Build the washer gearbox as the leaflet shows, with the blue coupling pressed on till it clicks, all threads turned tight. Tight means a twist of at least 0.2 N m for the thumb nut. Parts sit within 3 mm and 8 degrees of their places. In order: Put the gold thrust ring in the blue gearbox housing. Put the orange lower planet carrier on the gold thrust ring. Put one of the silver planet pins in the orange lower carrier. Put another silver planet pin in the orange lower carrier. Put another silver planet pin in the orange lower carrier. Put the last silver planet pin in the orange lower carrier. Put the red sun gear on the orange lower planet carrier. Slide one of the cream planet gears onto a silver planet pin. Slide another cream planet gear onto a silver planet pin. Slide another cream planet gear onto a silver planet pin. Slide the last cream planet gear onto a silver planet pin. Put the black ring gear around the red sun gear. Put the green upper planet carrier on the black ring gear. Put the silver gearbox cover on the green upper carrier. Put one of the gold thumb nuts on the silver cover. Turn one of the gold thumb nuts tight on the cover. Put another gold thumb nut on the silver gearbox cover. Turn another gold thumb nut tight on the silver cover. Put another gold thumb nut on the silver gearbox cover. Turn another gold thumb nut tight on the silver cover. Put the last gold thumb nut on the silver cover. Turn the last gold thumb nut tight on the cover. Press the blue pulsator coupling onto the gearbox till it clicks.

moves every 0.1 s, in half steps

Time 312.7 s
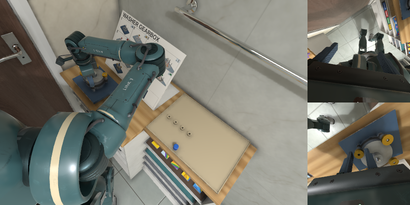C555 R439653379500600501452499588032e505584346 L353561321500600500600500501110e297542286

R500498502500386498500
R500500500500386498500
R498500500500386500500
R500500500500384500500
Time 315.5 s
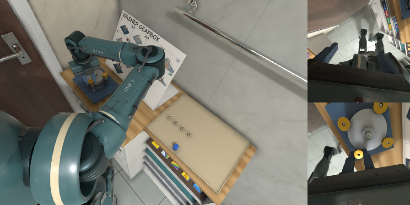C555 R439653379500600501583500556023e505587345 L353561321499600500600501501110e297542286

R500500500500508500500
R500500500500546500500
R500500500500588500500e500494500
R500500500500610500500
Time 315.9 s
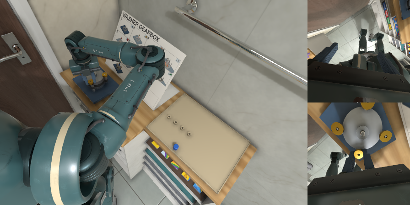C555 R439653379500600501596500526023e505586346 L353561321499600500600501501110e297542286

R500500500500614500500
R500500500500614502500
R500500500500616502500
R500500500500614502500e504494498
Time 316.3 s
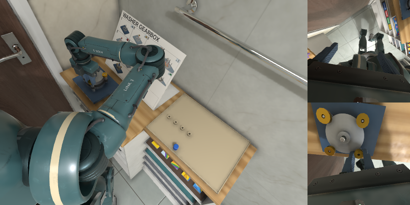C555 R439653379500600501584500446023e505586346 L353561321500600500600500501110e297542286

R500500500500614502500
R500500500500614502500
R500500500500614502500
R500500500500616502500
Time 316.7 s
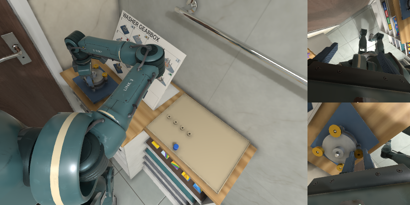C555 R439653379500600500516500401023e505586346 L353561321499600500600501501110e297542286

R500500500500614502500
R502500500500614502500e504490498
R502500500502616502500
R502500500500614500500
